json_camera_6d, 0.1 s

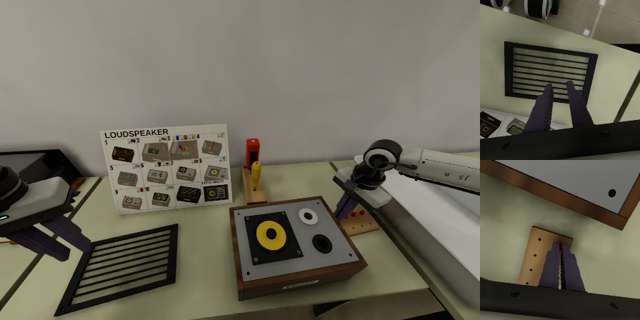R 338 188 544, 0 77 64, -37 -59 72, 5. L -349 186 336, 0 77 63, -86 32 -39, 24. Base. Camera 1307, 0 -77 -63
{"right": {"position": [0.338, 0.188, 0.544], "rotation": [-0.927, 0.238, -0.289, -0.374, -0.589, 0.716], "gripper": 0.005}, "left": {"position": [-0.349, 0.186, 0.336], "rotation": [0.502, 0.548, -0.669, -0.865, 0.318, -0.389], "gripper": 0.024}, "base": [0.000, 0.000, 0.000]}

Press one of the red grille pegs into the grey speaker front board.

{"right": {"position": [0.338, 0.188, 0.544], "rotation": [-0.927, 0.238, -0.289, -0.374, -0.590, 0.716], "gripper": 0.000}, "left": {"position": [-0.349, 0.186, 0.336], "rotation": [0.502, 0.548, -0.669, -0.865, 0.318, -0.389], "gripper": 0.024}, "base": [0.000, 0.000, 0.000]}
